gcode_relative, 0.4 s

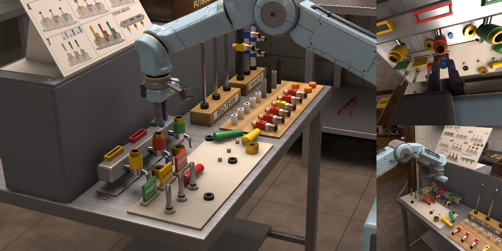R 739 1 144, 0 -1 -100, -1 -100 1, 15. Base. Camera 8 1260 741, 42 -82 -39, -89 -44 -4

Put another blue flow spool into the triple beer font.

G91 G1 X9.1 Y2.7 Z-11.5 A0.0 B0.0 C0.0 S9.5
